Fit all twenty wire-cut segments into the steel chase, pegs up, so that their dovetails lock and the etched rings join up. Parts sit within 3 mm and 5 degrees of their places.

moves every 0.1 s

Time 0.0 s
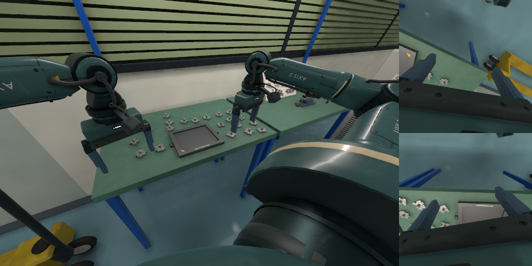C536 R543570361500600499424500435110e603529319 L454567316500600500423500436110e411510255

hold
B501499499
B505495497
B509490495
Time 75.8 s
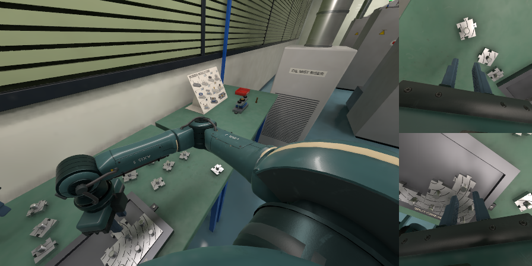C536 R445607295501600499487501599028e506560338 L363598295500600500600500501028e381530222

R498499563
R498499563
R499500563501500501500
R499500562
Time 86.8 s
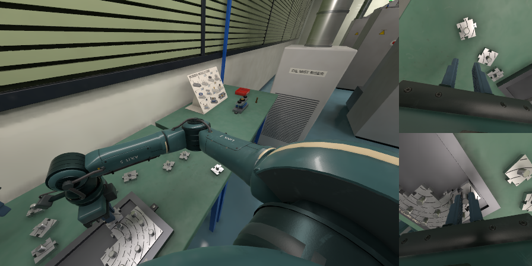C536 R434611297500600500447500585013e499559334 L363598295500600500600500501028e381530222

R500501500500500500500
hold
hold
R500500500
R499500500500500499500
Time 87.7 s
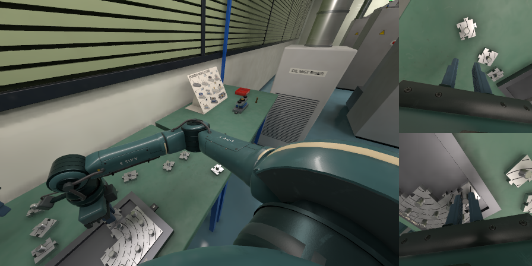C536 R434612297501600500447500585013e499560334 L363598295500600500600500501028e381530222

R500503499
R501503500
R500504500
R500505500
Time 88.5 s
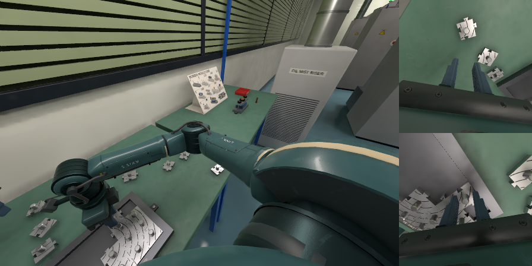C536 R434616297501600500447500585028e499561334 L363598295500600500600500501028e381530222

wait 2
R500496500
R500491500
R501486501
R502483505500499500500
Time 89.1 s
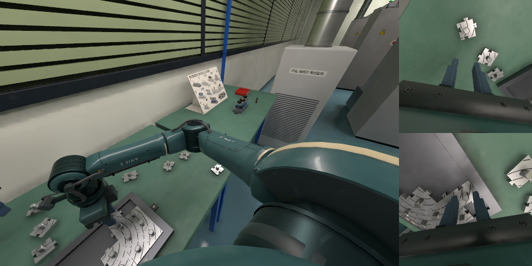C536 R434612297500600500447500585028e499560334 L363598295500600500600500501028e381530222

R504486517500496500500
R508492530500493500500
R512496545500488500500
R514498554500483500500
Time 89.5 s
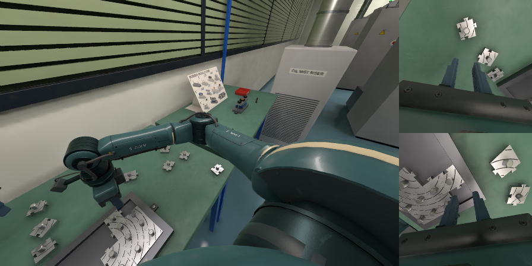C536 R436608307500600500440500580028e506556340 L363598295500600500600500501028e381530222

R516500559500480500500
R516500560500479500500
R516500560500478500500
R516500561500478500500
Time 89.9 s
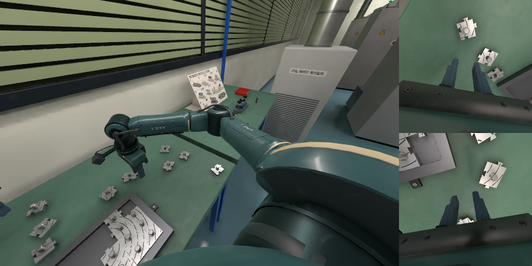C536 R444608336500600500416500555028e519553346 L363598295500600500600500501028e381530222

R516500561501478500500
R516500560501477500500
R516502559500479500500
R516505558500481500500
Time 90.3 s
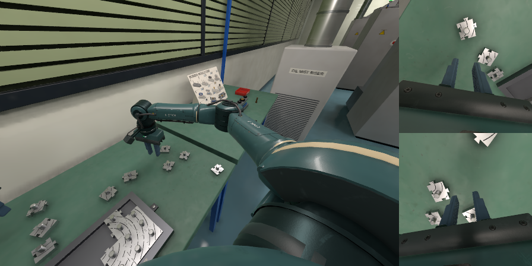C536 R451608363500600499403500525028e524551348 L363598295500600500600500501028e381530222

R513507549501485500500
R510508537501490500500
R505506522501494500500
R502505509501497500500
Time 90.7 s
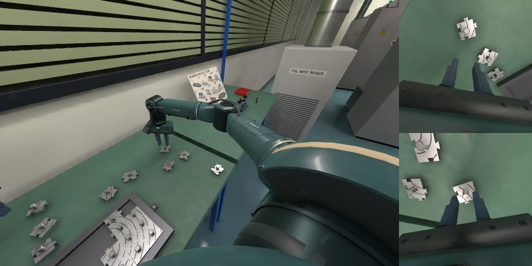C536 R455611380500600499400500508028e523551347 L363598295500600500600500501028e381530222

R500503502
hold
R500500500
hold
R500501500
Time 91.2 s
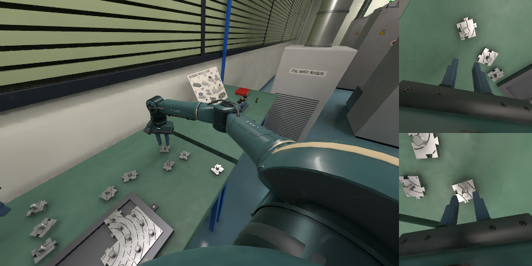C536 R456612381500600500400500507028e523551347 L363598295500600500600500501028e381530222

R500505500
R501510500
R501512500
R500512500
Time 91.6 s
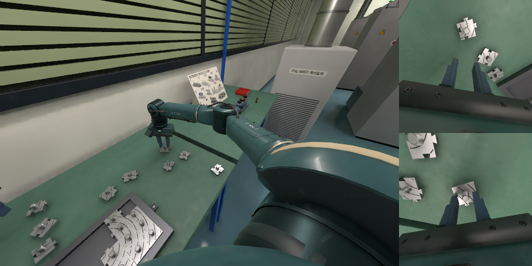C536 R456615381500600500400500508028e523553347 L363598295500600500600500501028e381530222

R500509500
R500505500500500500472
hold
hold
